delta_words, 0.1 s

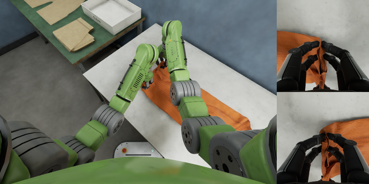R 148 651 534, -3 100 4, 76 5 -65, 0, tips 18 -1 146, 18 15 147, -18 14 146, -18 -3 147. L 28 651 387, -3 100 4, -76 -5 65, 0, tips 18 1 147, 18 -15 146, -18 -12 147, -18 6 147. Base. Head 0 63. Camera 722, 0 89 45, 100 0 0

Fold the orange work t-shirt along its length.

R right 11 up 25 near 10 tipaway 1 tipleft 2 open 1t500531476i500455468m500456469r500544462 L right 11 up 25 near 9 tipaway 1 tipleft 2 close 1t500468476i500546469m500545467r500456464
